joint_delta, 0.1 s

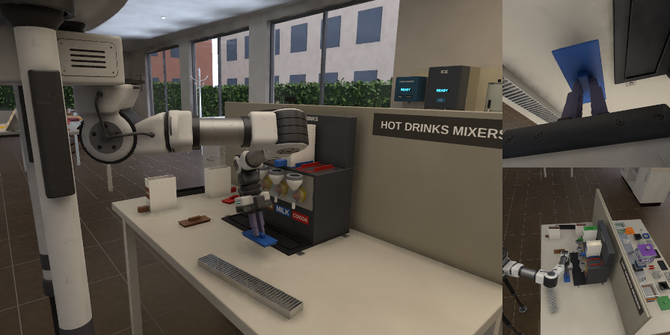R joints 31 92 -113 106 81 -85 -13, 682 89 812, 1 -31 -95, 100 1 1, 13. Torso joints 685. Base. Camera 58 -710 1246, 58 78 -21, 80 -60 0

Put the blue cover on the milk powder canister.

R518561557512568462464487 T496 B500500500
